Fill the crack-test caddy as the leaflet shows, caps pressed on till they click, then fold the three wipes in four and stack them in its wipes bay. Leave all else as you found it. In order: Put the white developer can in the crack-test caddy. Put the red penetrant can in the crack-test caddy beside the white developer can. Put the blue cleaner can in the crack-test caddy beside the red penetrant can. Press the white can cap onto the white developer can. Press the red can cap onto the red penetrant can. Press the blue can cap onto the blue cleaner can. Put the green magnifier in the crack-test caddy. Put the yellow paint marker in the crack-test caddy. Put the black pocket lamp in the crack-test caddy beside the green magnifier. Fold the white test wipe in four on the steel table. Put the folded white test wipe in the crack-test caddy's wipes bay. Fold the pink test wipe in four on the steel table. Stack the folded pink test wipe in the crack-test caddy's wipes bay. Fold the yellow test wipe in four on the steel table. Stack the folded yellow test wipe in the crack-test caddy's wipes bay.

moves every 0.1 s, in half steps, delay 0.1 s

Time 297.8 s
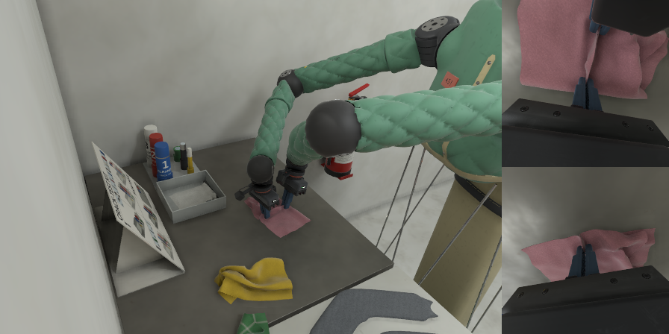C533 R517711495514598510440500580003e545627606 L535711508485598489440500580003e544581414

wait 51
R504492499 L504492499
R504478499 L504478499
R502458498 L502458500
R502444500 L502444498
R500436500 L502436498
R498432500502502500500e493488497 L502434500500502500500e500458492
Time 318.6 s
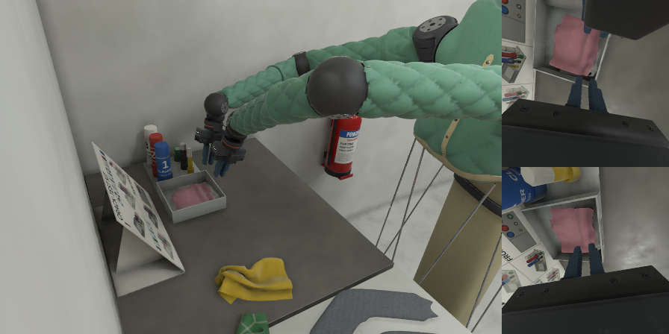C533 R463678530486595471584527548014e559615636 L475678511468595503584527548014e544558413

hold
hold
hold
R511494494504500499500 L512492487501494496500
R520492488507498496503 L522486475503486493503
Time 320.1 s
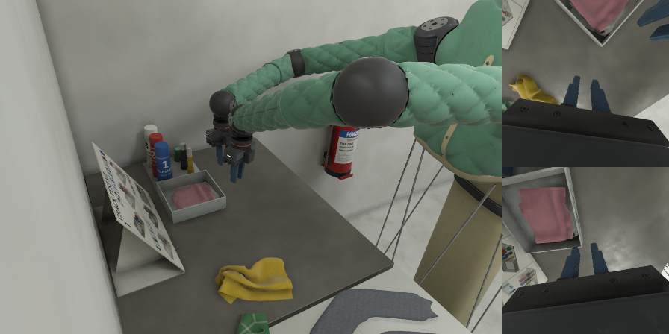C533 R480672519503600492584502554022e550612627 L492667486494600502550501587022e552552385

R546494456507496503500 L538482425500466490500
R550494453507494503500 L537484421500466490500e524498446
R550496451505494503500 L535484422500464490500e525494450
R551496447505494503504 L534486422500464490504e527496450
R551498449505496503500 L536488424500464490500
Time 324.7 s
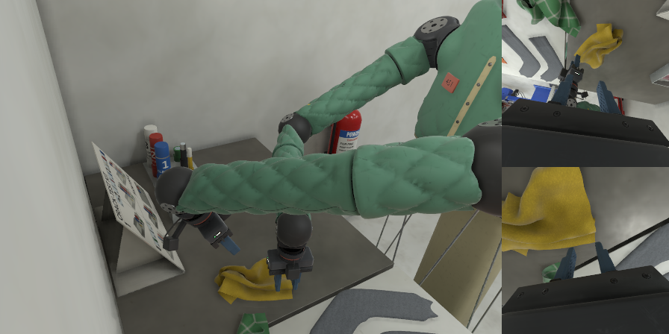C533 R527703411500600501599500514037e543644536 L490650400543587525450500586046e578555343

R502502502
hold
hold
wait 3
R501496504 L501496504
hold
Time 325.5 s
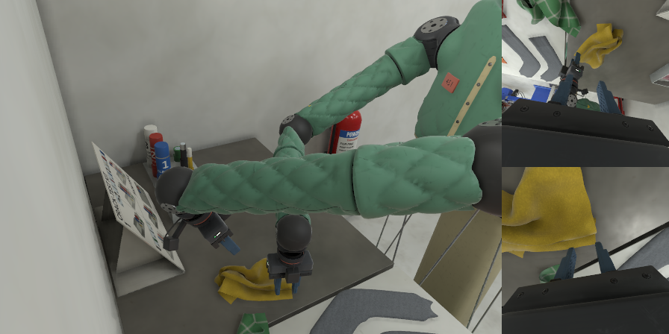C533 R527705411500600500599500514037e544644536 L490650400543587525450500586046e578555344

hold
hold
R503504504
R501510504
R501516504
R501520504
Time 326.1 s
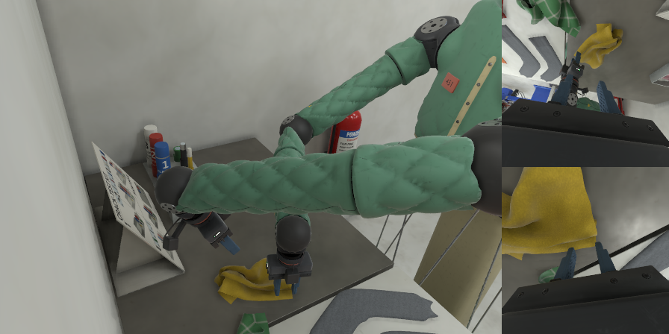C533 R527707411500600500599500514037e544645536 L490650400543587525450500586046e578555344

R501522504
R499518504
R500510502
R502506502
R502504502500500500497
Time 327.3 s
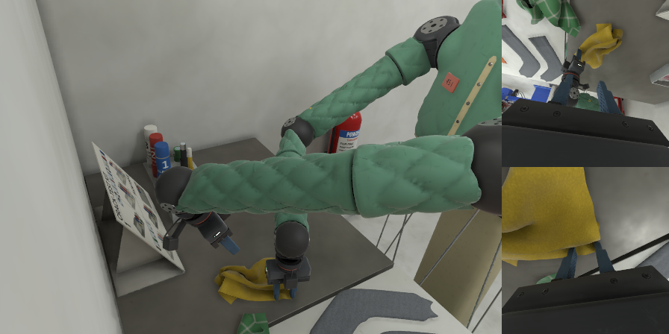C533 R526711411500600500599500514034e545647536 L490650400543587525450500586046e577555344

hold
hold
hold
R503504504500500500497
hold
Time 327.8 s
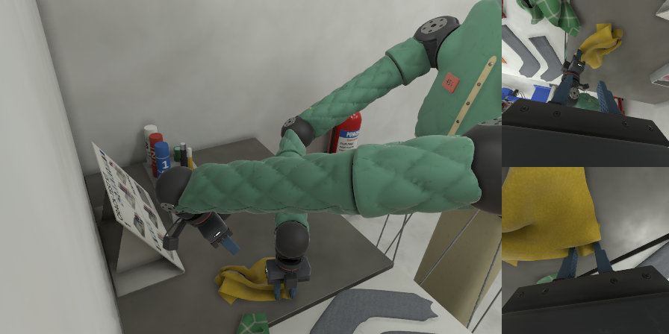C533 R526711411500600500599500514028e545647536 L490650400543587525450500586046e577555344

hold
hold
R503504504500500500497
hold
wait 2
R503504504500500500496
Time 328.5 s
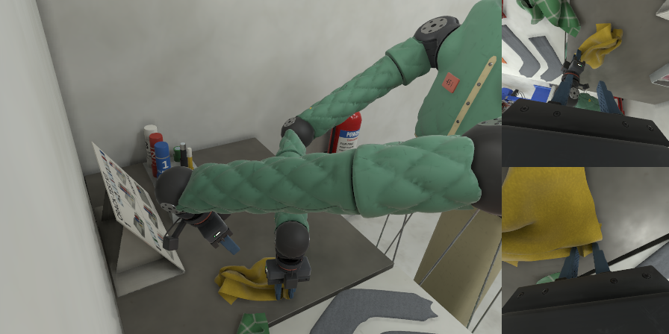C533 R526711411500600500599500514025e545647536 L490650400543587525450500586046e577555344

hold
hold
hold
R502504502500500500497
hold
hold
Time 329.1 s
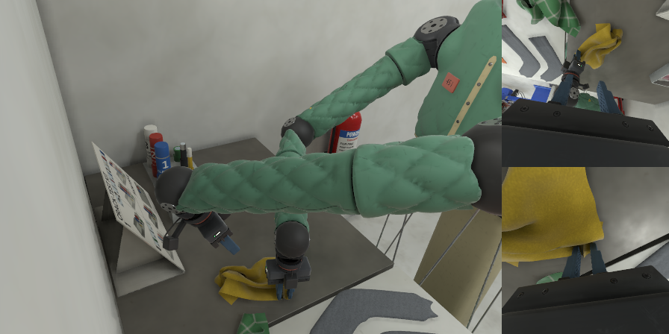C533 R526711411500600500599500514019e545647536 L490650400543587525450500586046e577555344

R503504504
R503504504500500500496
hold
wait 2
R503504504500500498497
hold
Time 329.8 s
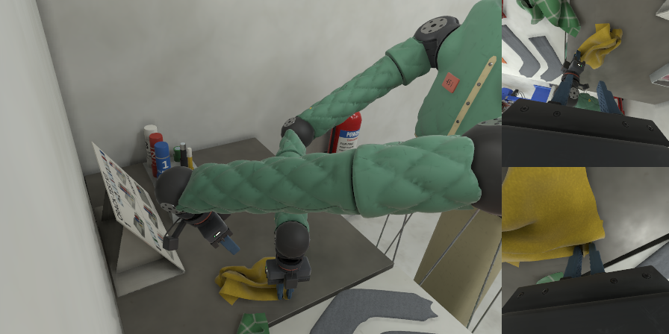C533 R526711411500600500599500514012e545647536 L490650400543587525450500586046e577555344

hold
hold
R503504504500500500494
R503504504500500500494
R503504504500500500495
hold
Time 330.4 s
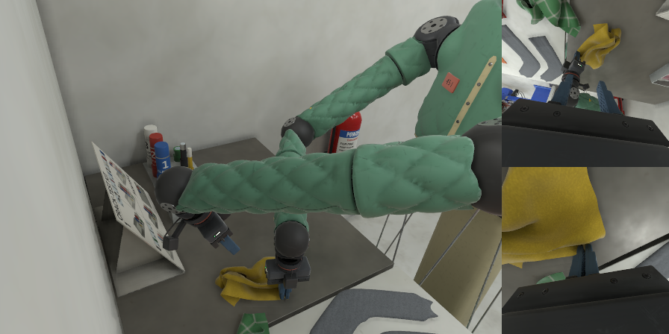C533 R526711411500600500599500514003e545647536 L490650400543587525450500586046e577555344

hold
hold
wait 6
R503492504
R504480507
R502460510
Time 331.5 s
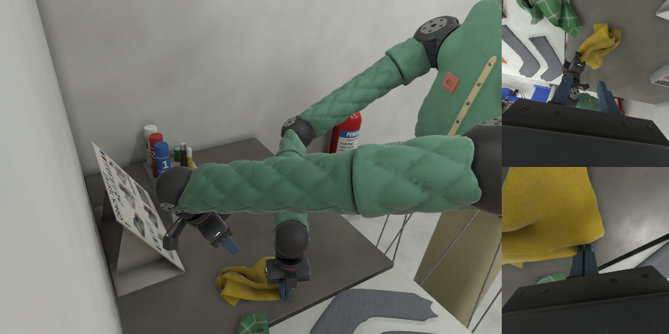C533 R526711412500600500599500514002e545646537 L490650400543587525450500586046e577555344

R501446514
R500440518
R498440523
R496430529e481472516
R493422536e478466523
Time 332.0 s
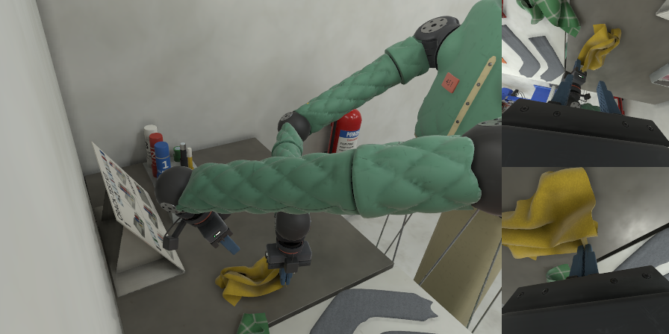C533 R526697416500600500599500514002e541641542 L490650400543587525450500586046e578555344

R490418541
R492420542
R490418543
R492420542
R490420545
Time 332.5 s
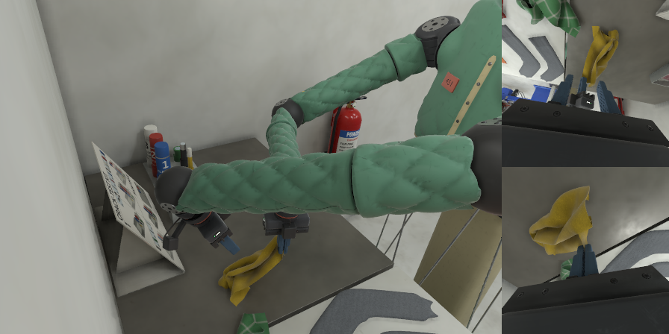C533 R523676426500600500599500514002e536633552 L490650400543587525450500586046e578555344

R493420546
R492422551e472442536
R492424553e468426543
R492426555e476438543
R495428556e479434547
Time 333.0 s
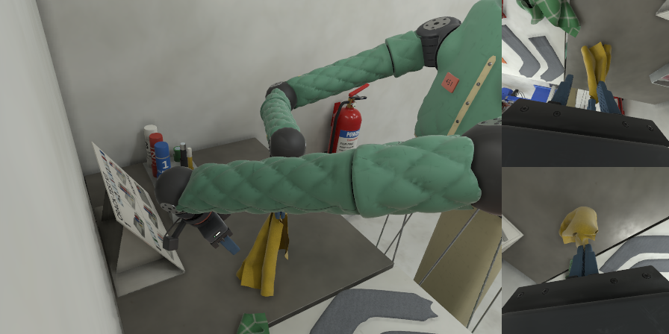C533 R520656438500600500599500514002e530619564 L490650400543587525450500586046e578555344

R493428558e479426551
R492426563e486436552
R494430562e490436551
R494430560e490426551
R493428558e495438548
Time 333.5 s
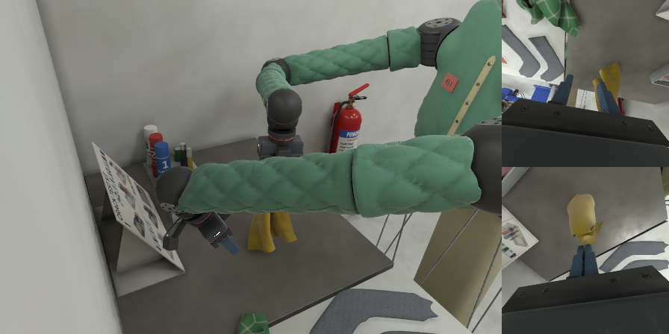C533 R518638454500600500599500514002e526599580 L490650400543587525450500586046e578555343

R493432558e501458547
R497446547e503472536
R497458535e501468524
R500476518e498474513
R502490508
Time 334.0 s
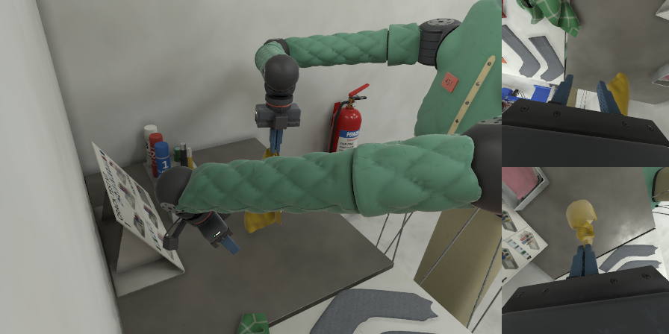C533 R517624465500600500599500514002e526589589 L490650401543587525450500586046e578555343

hold
hold
hold
hold
hold
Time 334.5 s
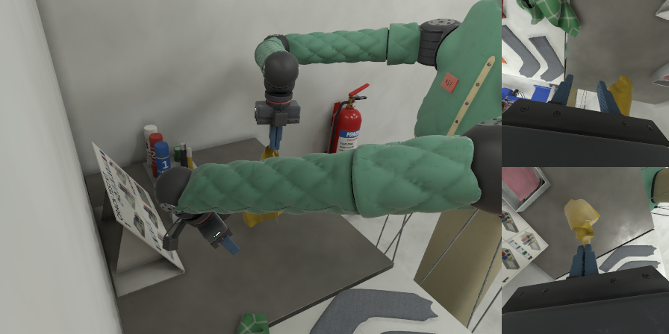C533 R517624466500600500599500514002e526589590 L490650400543587525450500586046e578555343

hold
hold
hold
hold
hold
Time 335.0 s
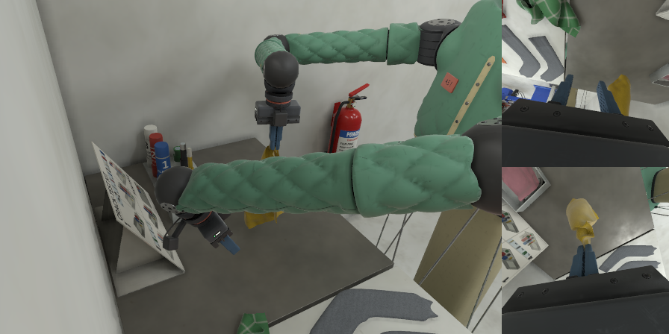C533 R517624466500600500599500514002e526589590 L490650400543587525450500586046e578555343

hold
hold
hold
hold
hold
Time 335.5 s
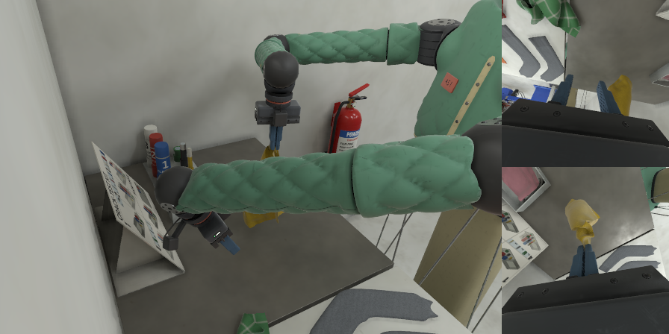C533 R517624466500600500599500514002e526589590 L490650400543587525450500586046e578555343

hold
hold
hold
hold
hold
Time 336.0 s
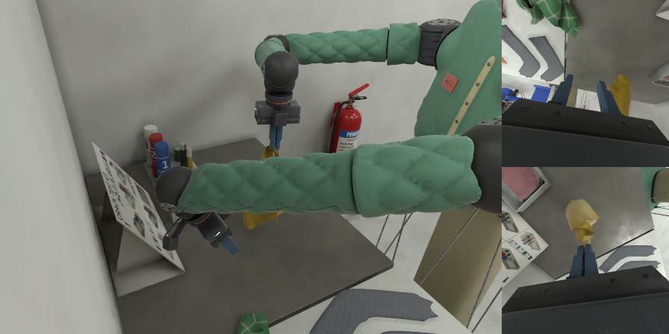C533 R517624466500600500599500514002e526589590 L490650400543587525450500586046e578555343

hold
hold
hold
hold
hold
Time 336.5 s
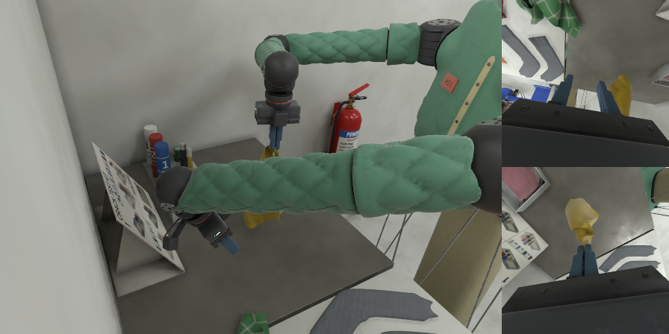C533 R517624466500600500599500514002e526589590 L490650400543587525450500586046e578555343

hold
hold
hold
hold
L512502508502492498500
L521506514505484495500
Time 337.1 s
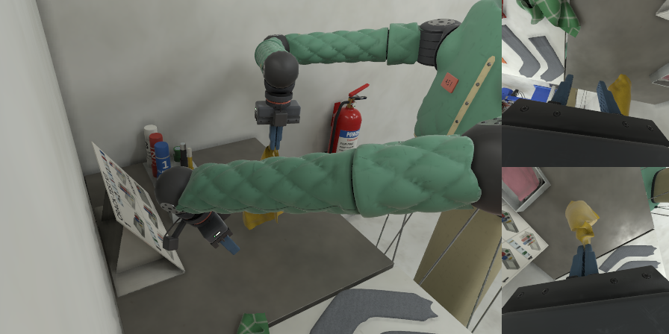C533 R517624466500600500599500514002e526589590 L490650401543587525449500586046e578555343

L534512518507476493500
L541514522509470492500
L542518526511468492500e517530480
L542518526512468489497e515530483
L542518528512468489500
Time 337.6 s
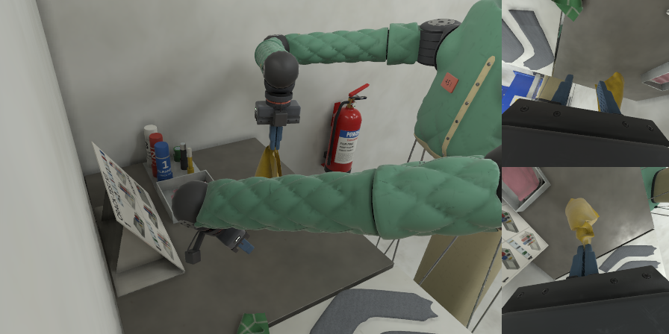C533 R517624466500600500599500514002e526588590 L499655406540581542430498571046e585559335

L542518528510466490500
L540514529511466492500
L538512529511466492500
L539514531513466491500e526528478
L537512531513466493500
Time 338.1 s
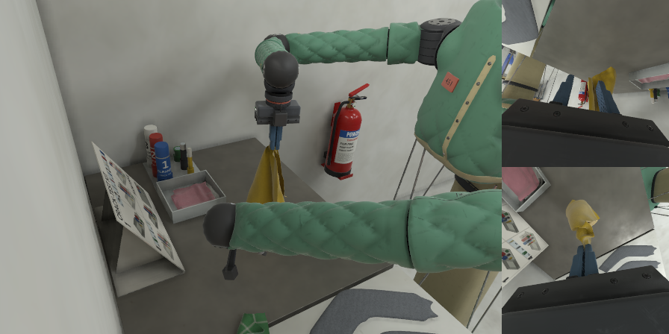C533 R517624466500600500599500514002e526588590 L509660413531573561411499546043e596565326

L533510534511466496500
L531510535512466498500
L531508535512466500500
L531508535512466500500
L529506535512466500500e526524485
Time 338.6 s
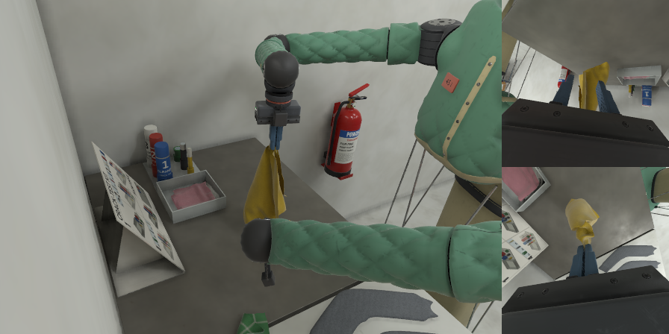C533 R517624466500600500599500514002e526589590 L517663421512565575401498517043e608570318

L527506535512466500497
L523506536512466500500
L521508533510466500500
L517506533510468500500
L515508534510470500500
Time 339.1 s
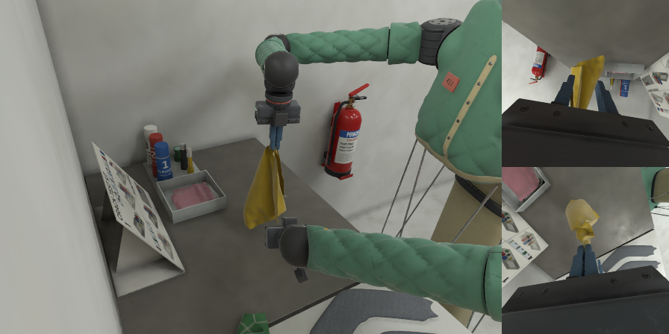C533 R517624466500600500599500514002e526588590 L523666430488557582401499486040e616574313

L512512540506482501500
L512520549502492500500
L505522556
L496522552e449522530
L492518540e460522524
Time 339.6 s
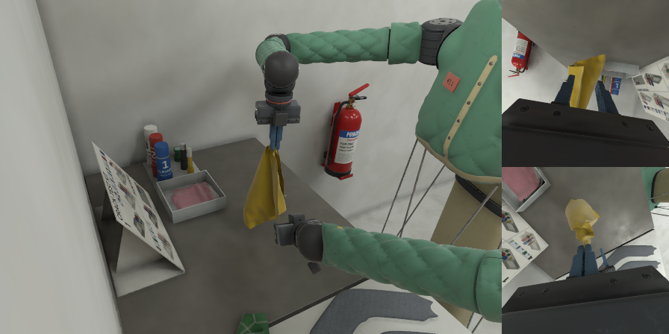C533 R517624466500600500599500514002e526589590 L525671441479553582403500475040e610578317

L496512529e469522520
L501504516e480518514
L504498507e487510509
Le493512505
hold
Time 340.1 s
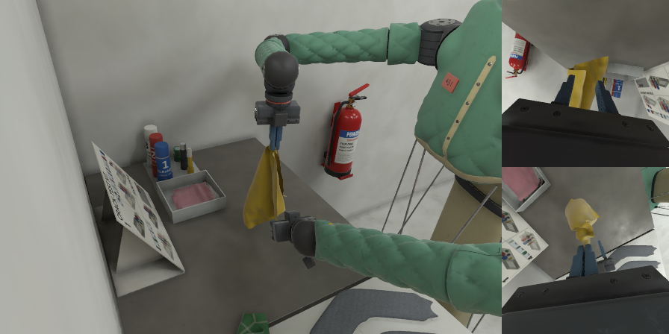C533 R517624465500600500599500514002e526588590 L524674446479553582403500475040e607580319

hold
hold
hold
hold
hold
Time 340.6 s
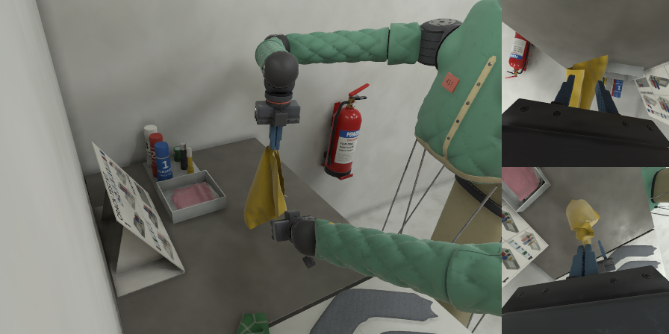C533 R517624466500600500599500514002e526589590 L524674446479553582403500475040e607580319

hold
hold
hold
hold
L500500508
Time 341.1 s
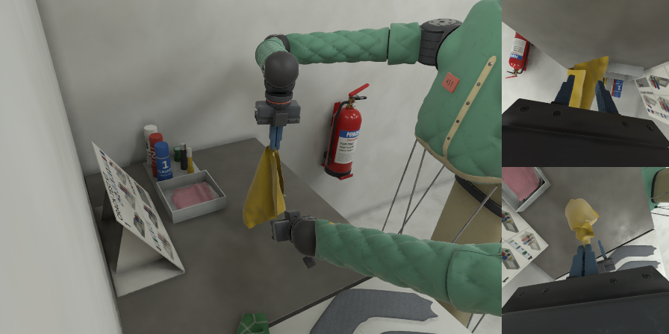C533 R517624466500600500599500514002e526589590 L524674446479553582403500475040e607580319

L499502515500500500497
L498504521
L497506525
L496508529500500500496
L496510529500500500496
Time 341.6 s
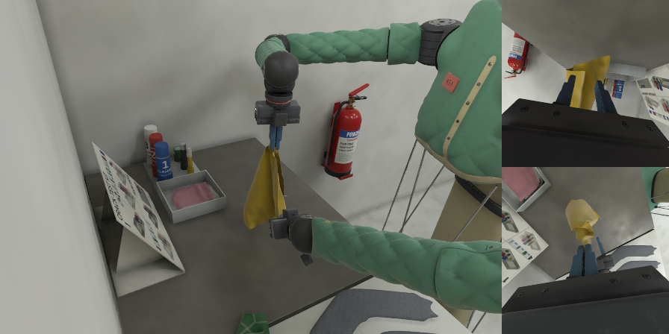C533 R517624466500600500599500514002e526589590 L522676451479553582403500475034e603582321

L497510527
L497508527
L498504523
L499502516
L502500510
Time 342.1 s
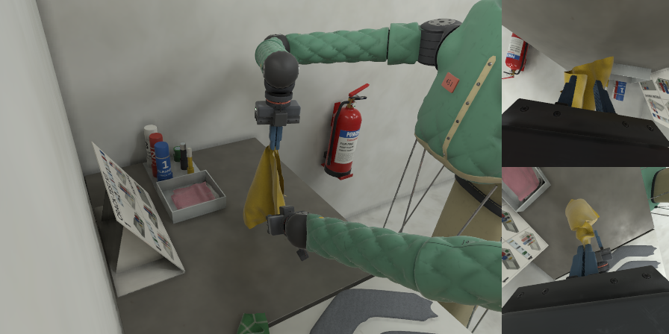C533 R517624466500600500599500514002e526589590 L521678457479553582403500475033e598583325

hold
hold
hold
L500498502500500500468
Le493506505
hold
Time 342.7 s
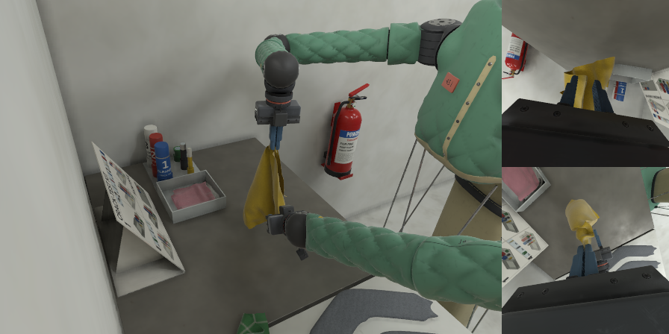C533 R517624466500600500599500514002e526589590 L521679457479553582403500475007e598583325

hold
hold
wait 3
Le497516505
Le504530501
Le512542498
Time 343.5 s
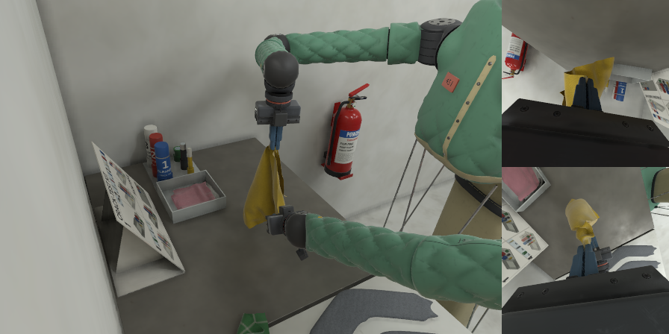C533 R517624466500600500599500514002e526588590 L521678457479553582403500475002e598584325

Le516548497
Le516552499
Le518554498
Le522558498
Le522560500
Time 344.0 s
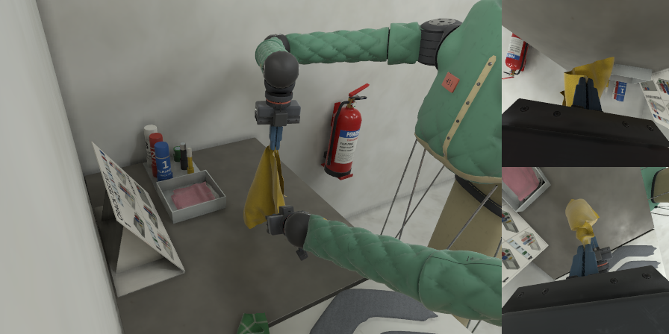C533 R517624466500600500599500514002e526589590 L521678457479553582403500475002e604594323

Le525564501
Le525566503
Le524566506
Le526570507
L503496504e524564508
